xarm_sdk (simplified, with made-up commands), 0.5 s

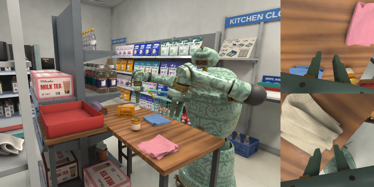R 479 -371 52, 0 0 -100, -66 -75 0, 29. L 610 140 112, 12 -15 -98, 98 -13 14, 26. Base. Camera 1204 686 374, -57 -80 -20, -82 58 2
right.set_servo_cartesian([478.8, -371.4, 52.1, -179.9, 0.1, -41.5])
right.set_gripper_position(226)
left.set_servo_cartesian([609.8, 139.7, 112.3, 171.8, 7.6, 81.3])
left.set_gripper_position(203)
base.move(0.0, 0.0, 0.0)

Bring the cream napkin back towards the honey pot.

right.set_servo_cartesian([481.0, -376.3, 37.6, -179.9, 0.1, -41.5])
left.set_servo_cartesian([609.9, 139.9, 112.2, 171.8, 7.6, 81.3])
base.move(0.0, 0.1, 0.0)
